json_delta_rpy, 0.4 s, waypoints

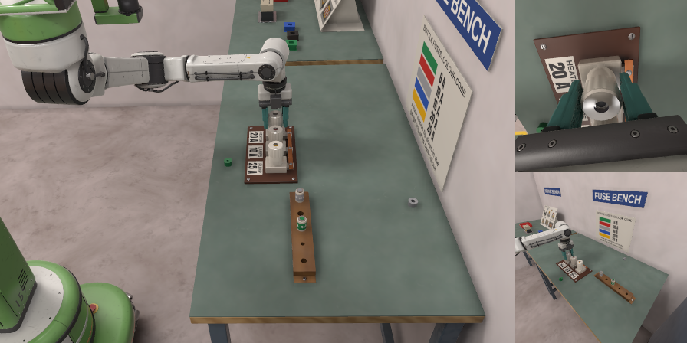R 768 338 63, 0 0 -100, 100 4 0, 48. Base. Camera 722 -827 871, -1 76 -65, 100 -2 -4

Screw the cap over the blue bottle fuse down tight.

{"arm": {"position": {"x": -0.1, "y": -0.5, "z": 0.4}, "rotation": {"roll": 0.5, "pitch": 0.2, "yaw": 32.1}, "grip": 0.33}, "base": {"forward": -0.1, "left": 0.0, "turn_left": 0.0}}
